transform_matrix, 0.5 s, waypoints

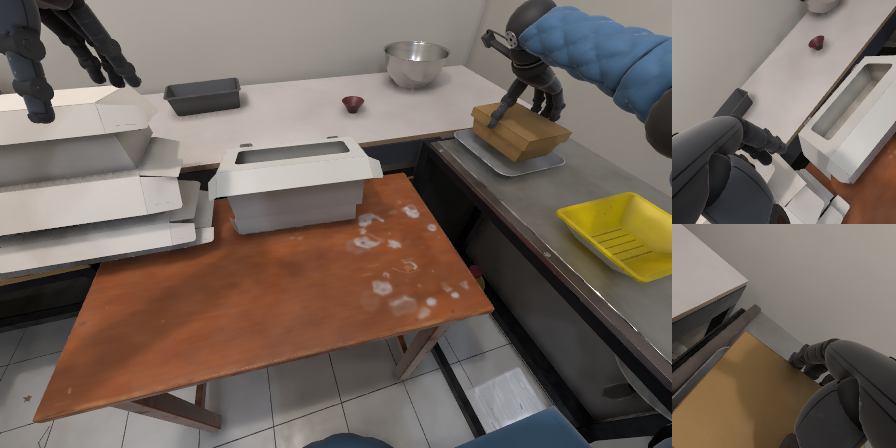R 677 -603 872, 1 0 -100, 0 -100 0, 96, tips 17 -18 119, 30 112 119, 6 110 122, -19 113 118. L 589 155 1053, -8 3 -100, -94 34 8, 96, tips 17 13 122, 29 -106 123, 6 -107 125, -18 -107 121. Camera 217 -23 1169, 65 -19 -74, -28 -96 0
right matrix: 1.000 0.005 0.011 0.677 0.005 -1.000 0.001 -0.603 0.011 -0.001 -1.000 0.872; gripper: 0.096; thumb: 0.017 -0.018 0.119; index: 0.030 0.112 0.119; middle: 0.006 0.110 0.122; ring: -0.019 0.113 0.118
left matrix: -0.345 -0.935 -0.080 0.589 -0.938 0.344 0.028 0.155 0.001 0.085 -0.996 1.053; gripper: 0.096; thumb: 0.017 0.013 0.122; index: 0.029 -0.106 0.123; middle: 0.006 -0.107 0.125; ring: -0.018 -0.107 0.121

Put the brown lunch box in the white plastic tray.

right matrix: 1.000 -0.002 0.012 0.677 -0.002 -1.000 0.001 -0.606 0.012 -0.001 -1.000 0.836; thumb: 0.017 0.009 0.124; index: 0.029 0.089 0.125; middle: 0.006 0.100 0.124; ring: -0.020 0.107 0.120
